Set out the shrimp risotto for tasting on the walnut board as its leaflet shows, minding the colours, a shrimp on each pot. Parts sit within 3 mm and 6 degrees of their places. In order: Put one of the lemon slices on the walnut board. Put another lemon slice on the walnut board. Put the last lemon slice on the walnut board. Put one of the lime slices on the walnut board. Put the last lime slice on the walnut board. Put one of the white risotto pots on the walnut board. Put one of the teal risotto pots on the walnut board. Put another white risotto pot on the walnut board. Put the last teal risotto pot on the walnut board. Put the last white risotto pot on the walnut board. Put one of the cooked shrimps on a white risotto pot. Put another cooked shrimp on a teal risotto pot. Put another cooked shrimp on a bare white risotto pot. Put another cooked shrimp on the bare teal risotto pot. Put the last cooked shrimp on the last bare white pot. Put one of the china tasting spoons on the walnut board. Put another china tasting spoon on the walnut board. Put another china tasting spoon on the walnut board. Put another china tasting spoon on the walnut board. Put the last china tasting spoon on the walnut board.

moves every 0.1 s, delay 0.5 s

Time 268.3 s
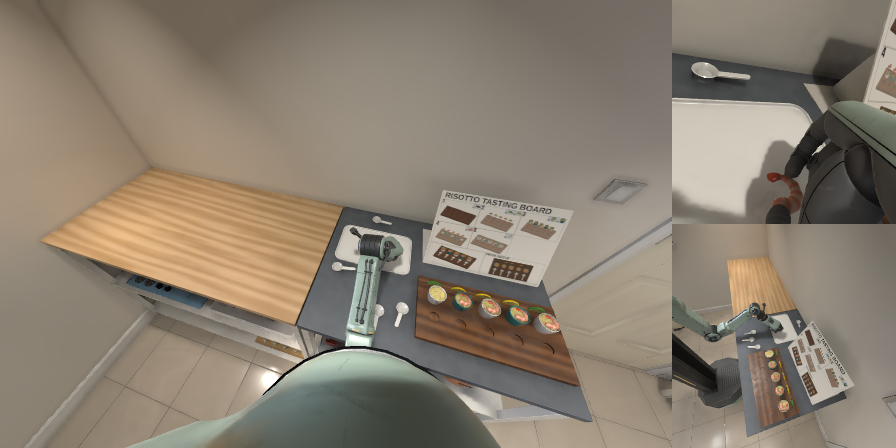C547 R545685379490598515584500555018t523530629i523581631m508553578r487549571e511662272

R539491463500505500500
R538491463499505500500
R536492466499504499500
R528498474499503499500
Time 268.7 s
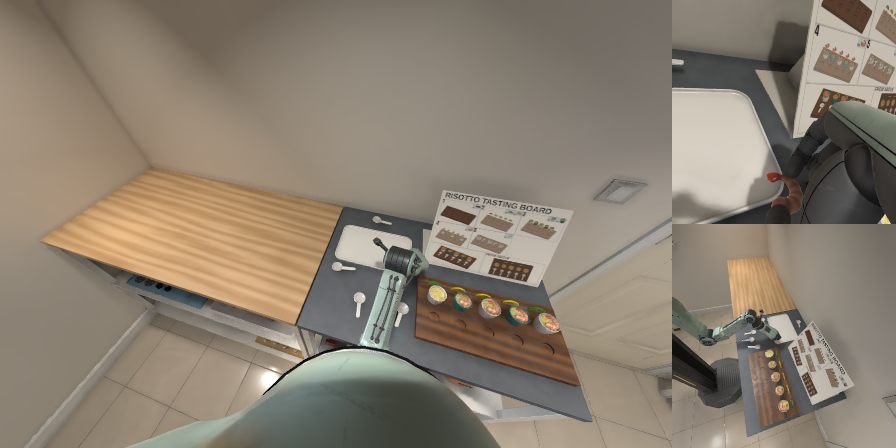C547 R565681360490598515588501548019t523530629i523581631m508554576r487551568e513664264

R519503482499503500500
R510503491
hold
R500500501500500499500
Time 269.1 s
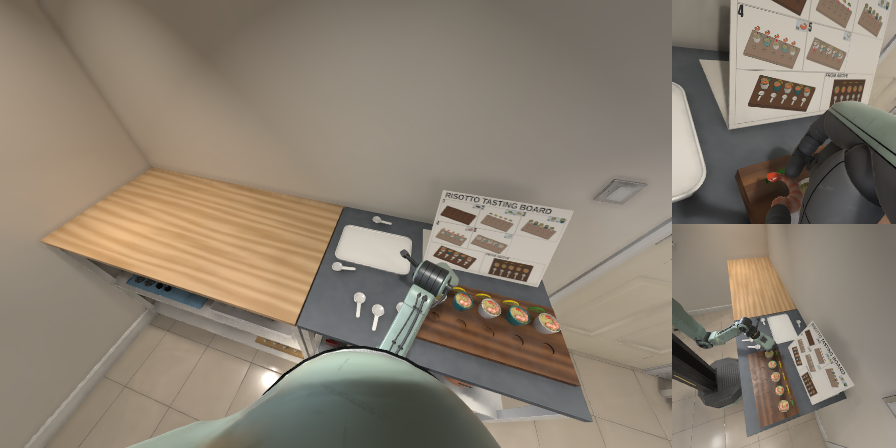C547 R580677346491598516590501543019t523530629i523581631m508554576r487552567e516665259

hold
R499500500
hold
hold
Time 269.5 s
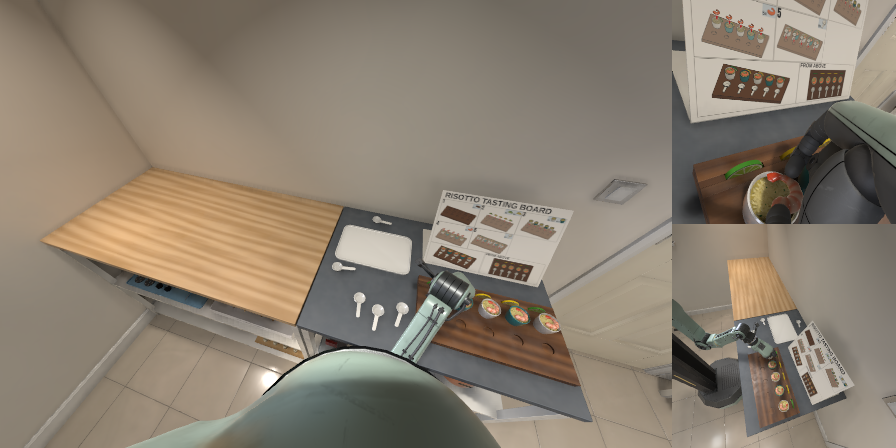C547 R589677337492598516592501539019t523530629i523581631m508554576r487552567e518665257

R500504500501498498500
R500508499501496497500
R500508499501497498500
R500505500
R500503500
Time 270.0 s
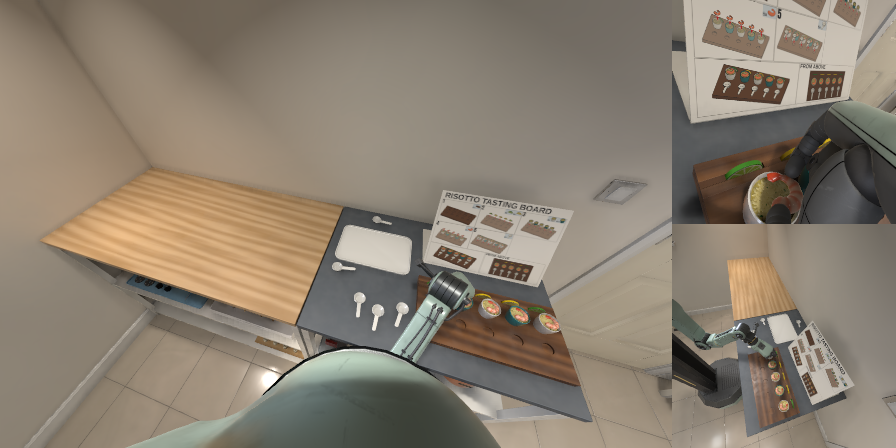C547 R589677337493598516592501539019t523530629i523581631m508554576r487552567e517665257

hold
hold
hold
hold
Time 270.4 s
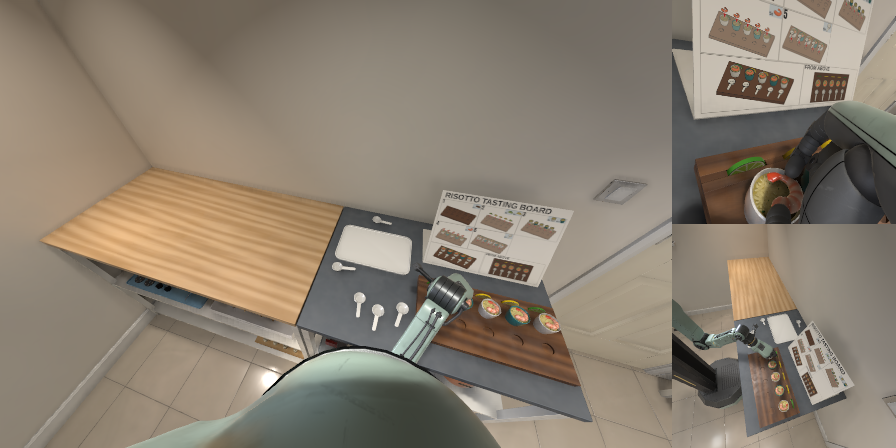C547 R589680337495598517590498543019t523530629i523581631m508554576r487552567e516666255

Rt500503499i501494498
Rt500501499i500498499
Rt500499500i500501500
hold
Rt500498500i500501500
Ri500501500
Rt500498500i500503500m500499504r500499503
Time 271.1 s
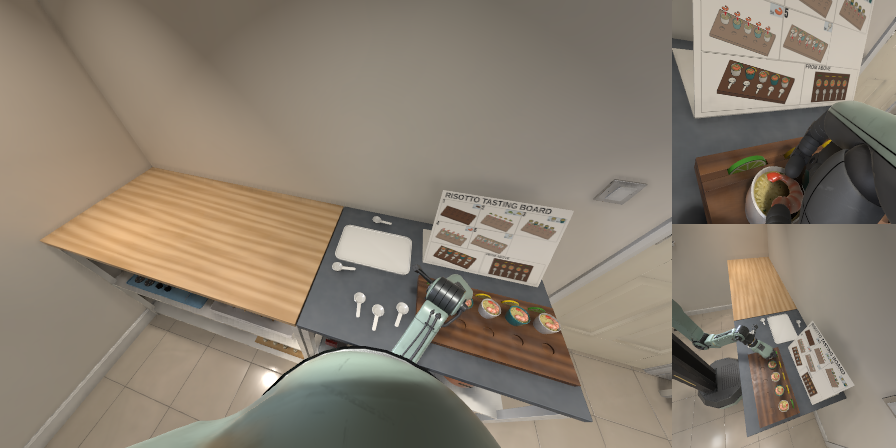C547 R589680337495598517590497543019t523530629i523581631m508554576r487552567e515666254

Rt500499500i500502499m500498508r500499506
Rm500498509r500499506
Rm500499508r500499507
Rm500500505r500499506
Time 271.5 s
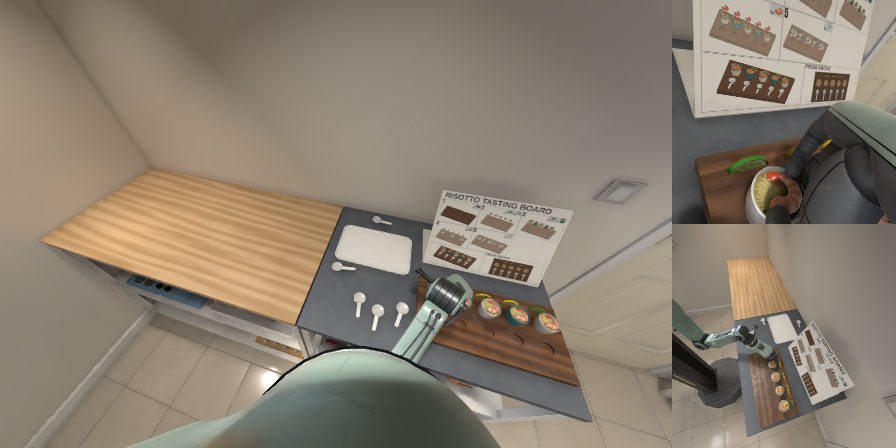C547 R589680337495598517590497543021t523529629i523583631m508554576r487552567e515666254

Rm500500504r500498505
hold
R500498500t500498500i500502500
R498488500t499496500i499505500r500500501
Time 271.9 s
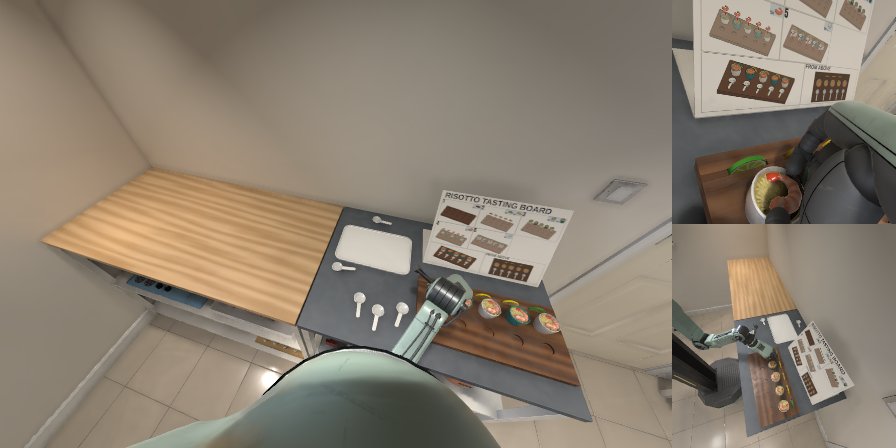C547 R589680337495598517590497543022t523527629i523585630m508552583r487551572e515666254

R494479500i499504500
R478483500500502500500
R461494500499504500500
R453503500499505500500
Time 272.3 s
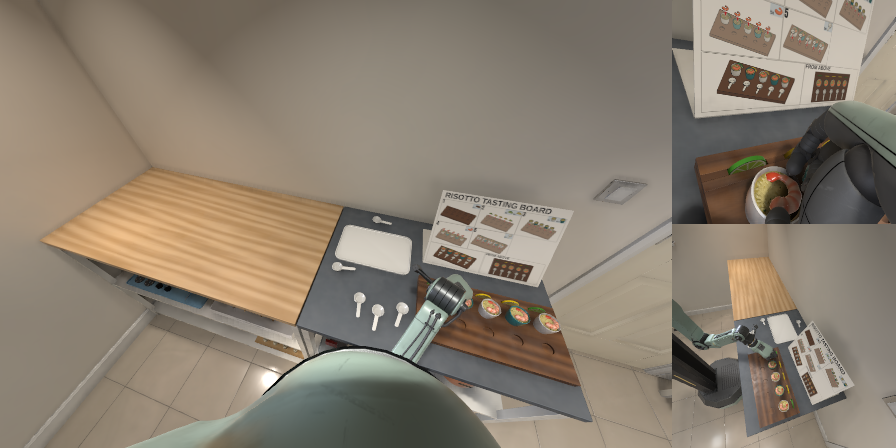C547 R589680337495598517590497543022t523527629i523585630m508552589r487548579e515666254

R452508500500505501500
R452510500500505501500
R453510500500504501500
R453511499500504501500
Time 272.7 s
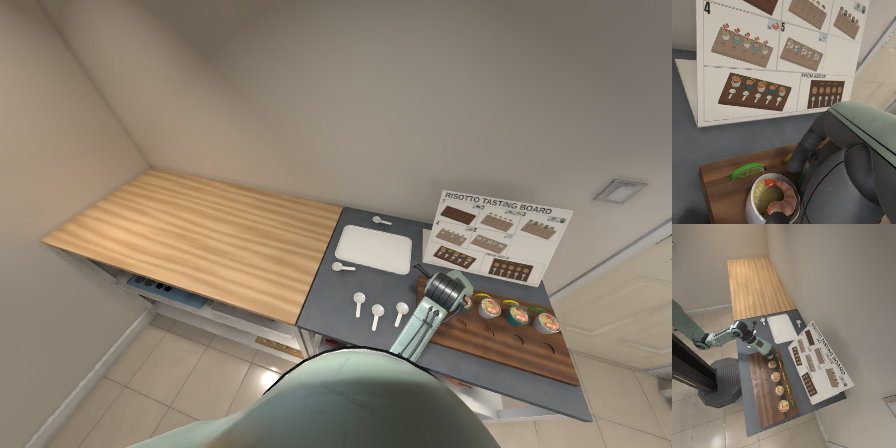C547 R587674337495598517591497542028t522524629i522589630m508552589r487548580e515666255

R453511499500505501500
R453510500500505501500
R453510500499504501500
R453510500499504501500
